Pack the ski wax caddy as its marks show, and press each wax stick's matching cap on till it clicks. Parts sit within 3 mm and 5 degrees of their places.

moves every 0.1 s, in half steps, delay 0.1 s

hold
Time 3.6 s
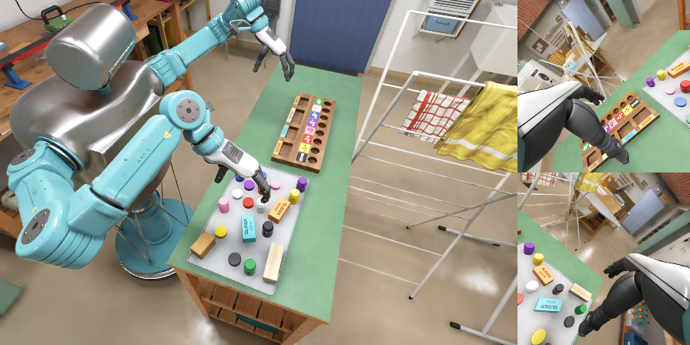C551 R495625337500600500594500466096t515488623i521606624m504606625e426604296 L515620453500600500406500535096t515512623i524395624m506394625e467614515

hold
Li501500500
Li502500500m501500500
Lm502500500
Li502500500
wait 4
R500502500 L500502500
Re498496500 Le496494502
Re496492498 Le494490504
R500502500e494488498 L500500500e490484507
Re492486498 Le486480509
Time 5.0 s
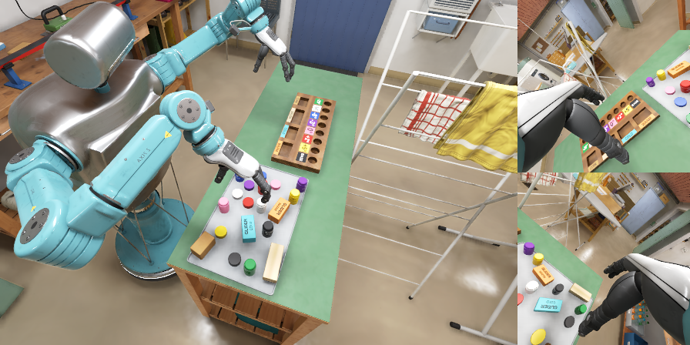C551 R495625338500600500594500466096t515488623i521606624m504606625e425603296 L515620453500600500406500535096t515512623i524395624m506394625e466613516

Re490482499 Le483474511
Re490480499 Le483474513
Re490478499 L500502500e483472513
R500500500e490478501 Le483470511
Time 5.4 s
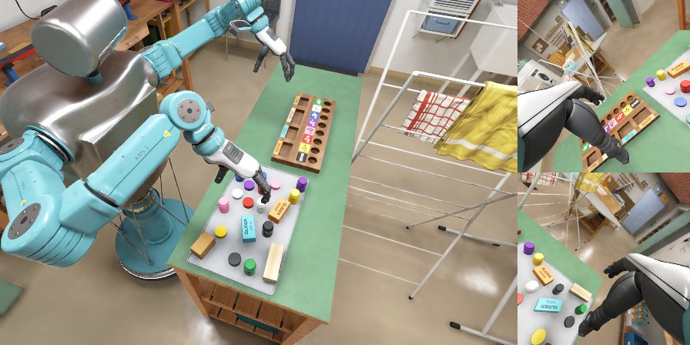C551 R495625337500600500594500466096t515488623i521606624m504606625e423598295 L515620453500600500406500535096t515512623i524395624m506394625e462607518

Re490480501 L500502500e484470509
Re492480500 L500500500e486474509
Re492482500 Le488476507
R500500500
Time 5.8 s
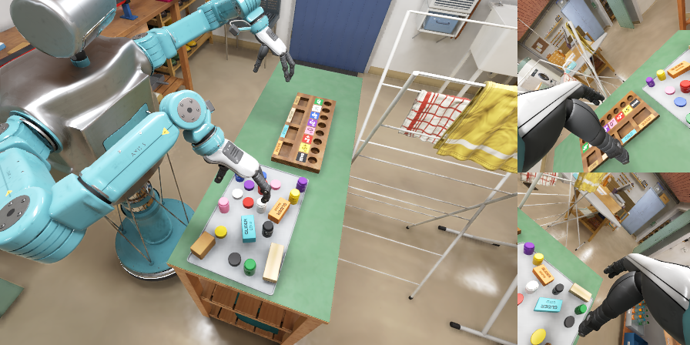C551 R495625337500600500594500466096t515488623i521606624m504606625e421594296 L515621453500600500406500535096t515512623i524395624m506394625e459601520

R500496500e496488500 L500498500e494486504
L500498500e498490502
Le496494502
R498500500
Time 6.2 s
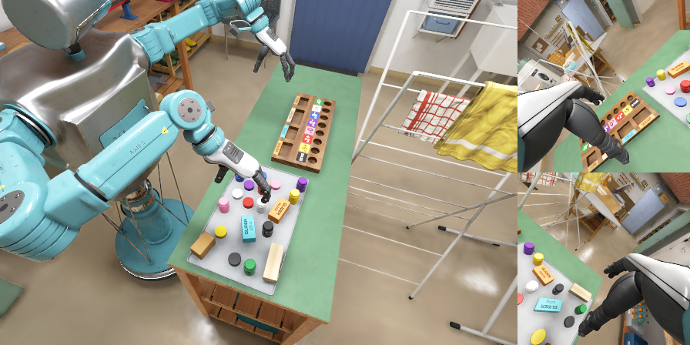C551 R495625337500600500594500466096t515488623i521606624m504606625e420592296 L515620453500600500406500535096t515512623i524395624m506394625e458599521

R500500500
hold
hold
hold
B505501491
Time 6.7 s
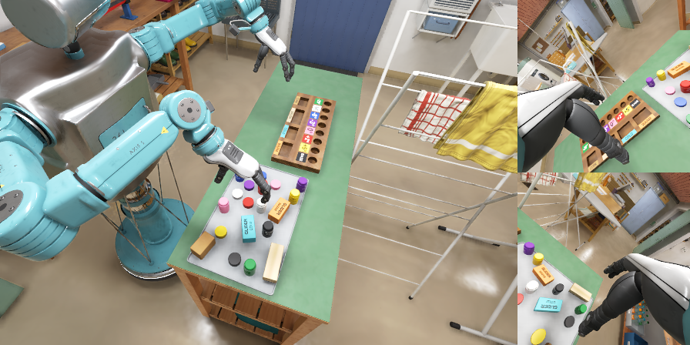C551 R495625337500600500594500466096t515488623i521606624m504606625e420592296 L515620453500600500406500535096t515512623i524395624m506394625e458599521

B513502475
B522503458
B528503446
B531504440
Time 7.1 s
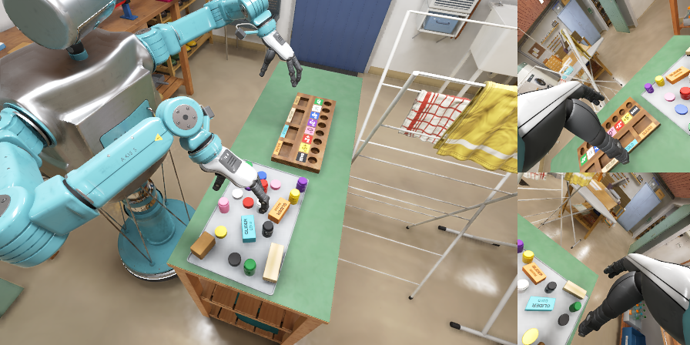C551 R494624328500600500591500459096t515488623i521606624m504606625e417592292 L523620443500600500409500541096t515512623i524395624m506394625e470599513

B530504442
B525503452
B517502467
B507501485
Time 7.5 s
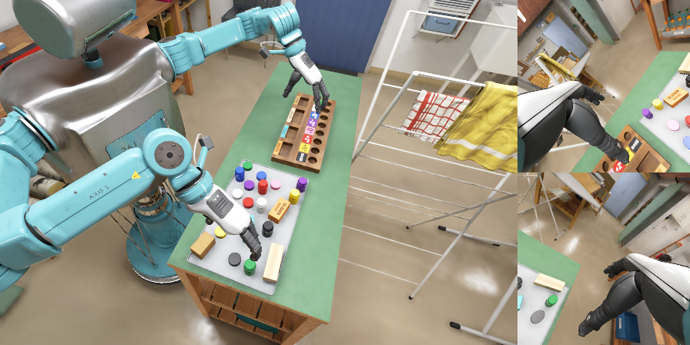C551 R491625305500600500583500444096t515488623i521606624m504606625e408592283 L539621413500600500417500556096t515512623i524395624m506394625e499599492

hold
hold
hold
hold
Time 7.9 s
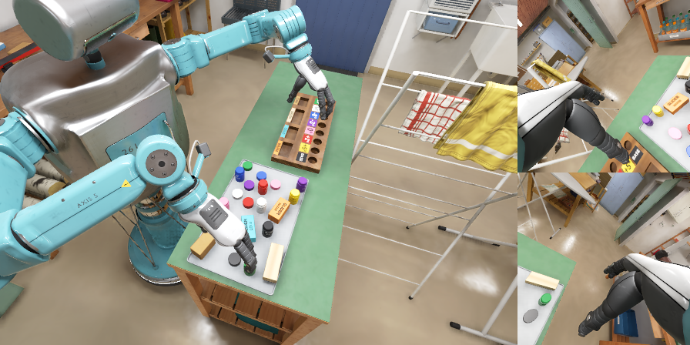C551 R490624302500600500581500442096t515488623i521606624m504606625e407592281 L540620409500600500419500558096t515512623i524395624m506394625e503599488

hold
hold
R484500497 L494510489t500498501i500505501m500502500
R468500492 L489524472t500493501i500511501m500508500
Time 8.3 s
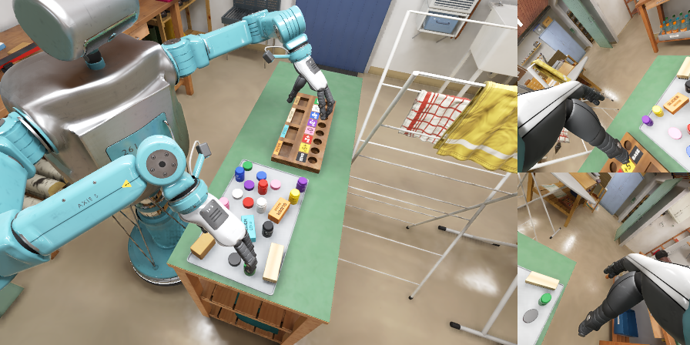C551 R490625302500600500581500442096t515488623i521606624m504606625e407592281 L540620409500600500419500558096t515512623i524395624m506394625e502599489

R442500483 L481542449500502500500t500488501i500514501m500512500
R422500480 L474554435500504500500t500487501i500512500m500512500
R406500476 L469566424500504500500t500490501i500511500m500512500
R399500475 L467570418t500495499i500511500m500512500
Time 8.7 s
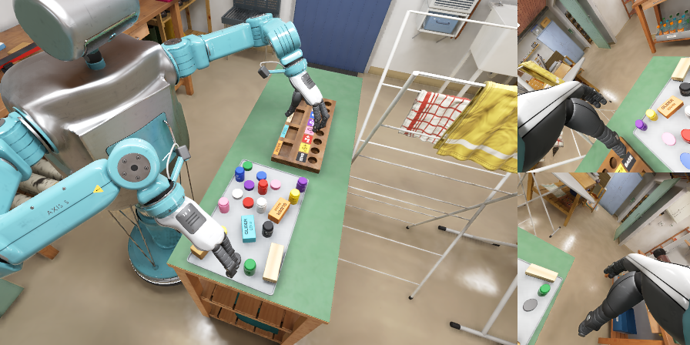C551 R479625299500600500582499442096t515488623i521606624m504606625e397593277 L537628399500600500419500559080t515502625i524409626m506405625e506600484

R396500473 L467570418500504500500t500497498i500511500m500512500
R396500473e394506487 L467570418t500493499i500504500m500511500e529514434
R397500475 L467572418500504500500t500490500i500504500m500505500e526516426
R397500475 L467572418t500494500i500501500m500501500e524522425
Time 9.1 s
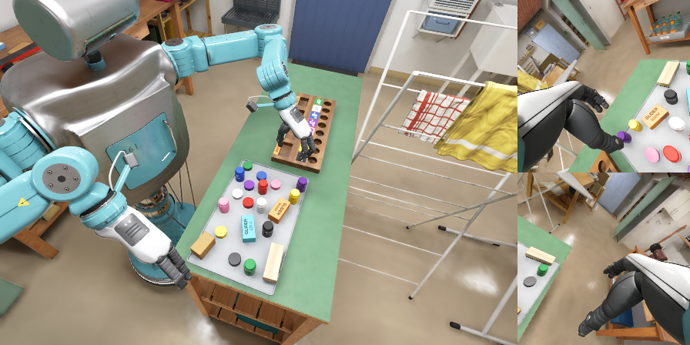C551 R454625293501600500581499442096t515488623i521606624m504606625e370596272 L529645380500600501421500561057t515493624i524421626m506421625e514604466

R396500473 L467572418497504499500t500492500i500507499m500504499
R398500473 L467570418t500499500i500501500m501502500
R403500475 L467570420500502500500i500501500m500501500
R413500478 L467572420500502500500t500487498i499504499m500506499
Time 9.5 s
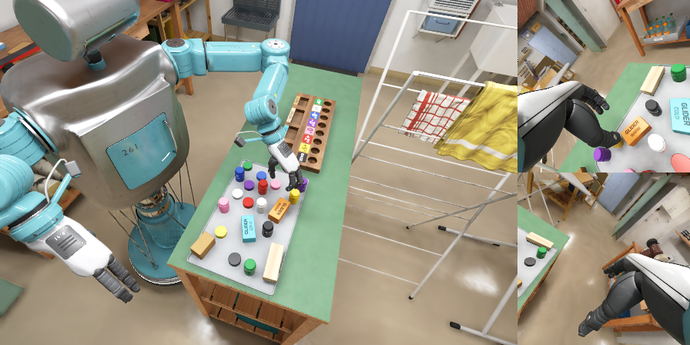C551 R433625288501600500581499442096t515488623i521606624m504606625e345600276 L522660363500600500422500563047t515486625i524425625m506423625e517611448

R434500484 L471574425500504500500t500498500i500499500m500499500e495536422
R456500489 L474570435t500499500m500499500e491536435
R479500494 L484556457e491530454
L490542476497502499500e494522477
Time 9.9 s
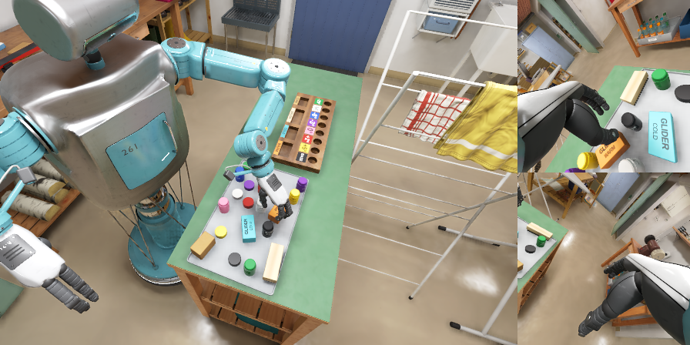C551 R420625285500600500581500442096t515488623i521606624m504606625e333603281 L516675348500600501424499564043t515482624i524424625m506424625e515619434

L497522491
hold
L500500500
hold
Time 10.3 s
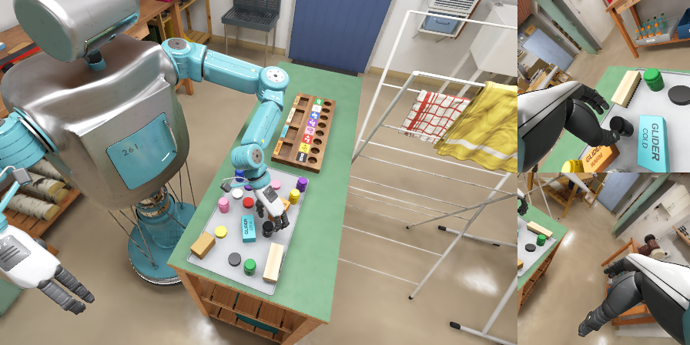C551 R420625285500600500582500442096t515488623i521606624m504606625e334603281 L515679346500600500424501565045t515483624i524423625m506423625e515620433

R500500500 L500500500
L500508500
L500520500501500502500
L500534500
L500540500
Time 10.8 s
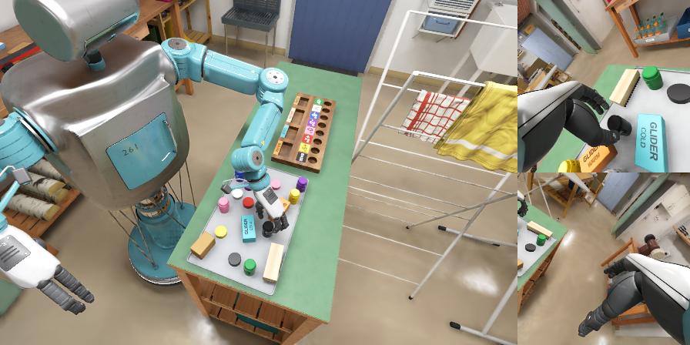C551 R420625285500600500581500442096t515488623i521606624m504606625e334603281 L515683346499600500424500565045t515483624i524423625m506423625e514622432

L500538500t500495500i500505500m500504500
L500530500
L500518500t500495500i500505500m500504500
Lt500496500i500505500m500504500
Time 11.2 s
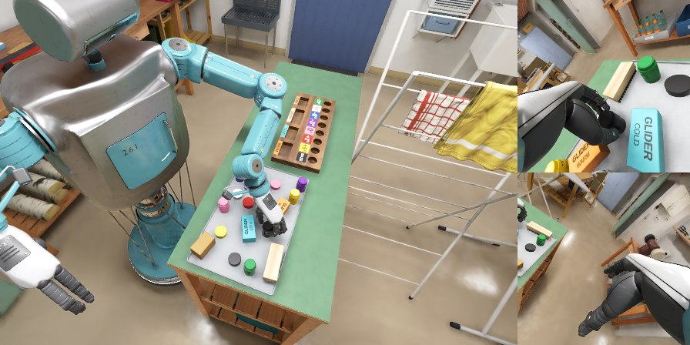C551 R420625285500600500581500442096t515488623i521606624m504606625e334603281 L515689346499600500424500565037t515479624i524428625m506426625e514625432

Lt500496500i500505500m500504500
Lt500496500i500505500m500504500
Lt500501500i500501500m500504500
Lm500504500
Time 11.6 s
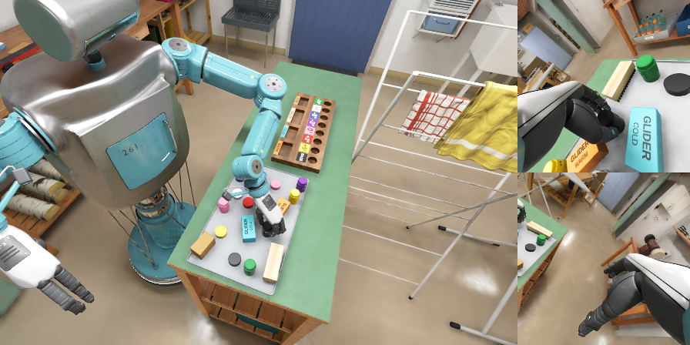C551 R420625285500600500581500442096t515488623i521606624m504606625e334603281 L515690346499600500424500565031t515477625i524432626m506431625e514626432

Lt500494499i499504499m500501500
Lt501482496i499508498m500504498
Li499508498m500504498
Lt502481495i499510497m500507497
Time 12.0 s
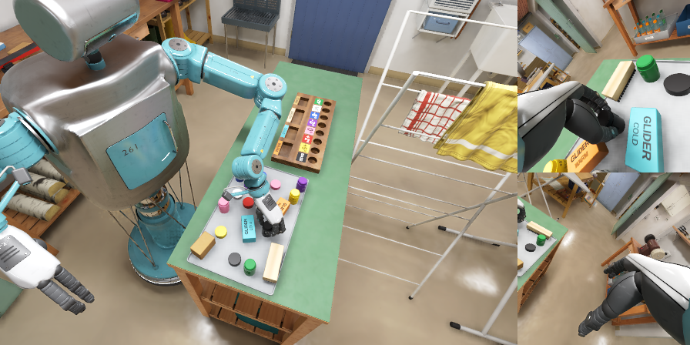C551 R420625285500600500581500442096t515488623i521606624m504606625e334603281 L515690346500600500424500565028t515476624i524432625m506432625e514626432

L502500499m500508497
Lt502481495i499511497m500509497
Lt502480494
Li498511497
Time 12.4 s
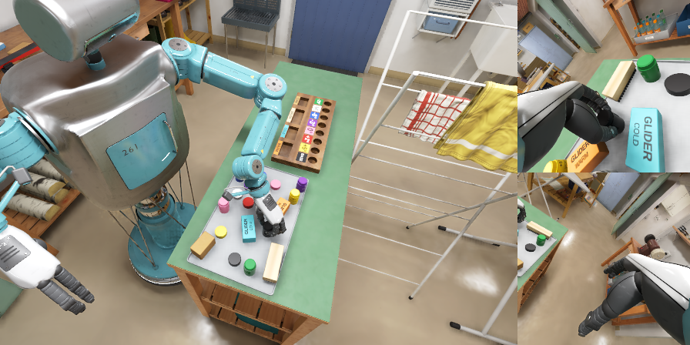C551 R420625285500600500581500442096t515488623i521606624m504606625e334603281 L515690346500600500424500565028t515475624i524433625m506432625e514626432

Lt503479494
Li498512497m499509497
Lt503478494
L500492500m500510497
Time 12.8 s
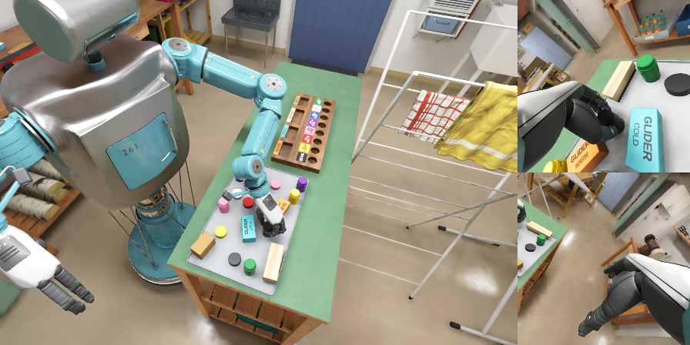C551 R420625285500600500581500442096t515488623i521606624m504606625e334603281 L515690346500600500424500565028t515475624i524433625m506432625e514626432

L501476502t503477493i498513496
L505452509m500510496
L510428518502500499500t503476493e511456522
L522420535i498514496m499511496e513448540
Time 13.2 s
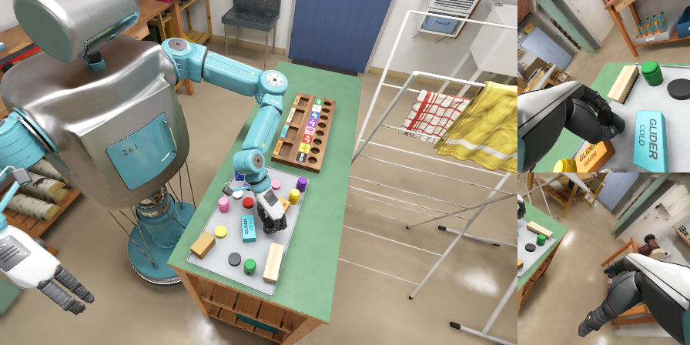C551 R420625285500600500581500442096t515488623i521606624m504606625e334603281 L516683347500600500424500565027t515475624i524433625m507432625e514624433

L536426558500496500500t503474492e513454563
L547448577500492500500e507470586
L552468588500492500500e500478590
L556484593500494500500e492488597
